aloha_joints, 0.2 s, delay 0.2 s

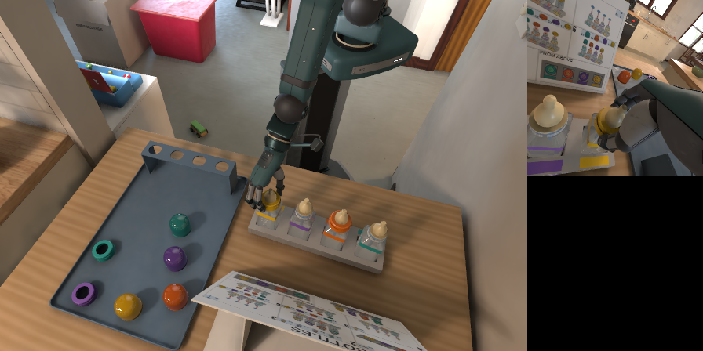R joints 56 38 118 -15 22, 386 -433 126, 22 7 -97, 29 -96 0, 47, tips 14 16 124, 22 78 125, 4 78 125. Torso joints 708. Base. Camera 773 -640 812, -54 26 -80, 42 91 2
[0.975, 0.665, 2.065, -0.269, 0.383, 0.49, 0.014, 0.016, 0.124, 0.022, 0.078, 0.125, 0.004, 0.078, 0.125, 0.708, 0.000, 0.000, 0.000]

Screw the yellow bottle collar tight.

[0.983, 0.669, 2.095, -0.334, 0.518, 0.30, 0.017, 0.025, 0.123, 0.021, 0.072, 0.125, 0.004, 0.074, 0.125, 0.708, 0.000, 0.000, 0.000]
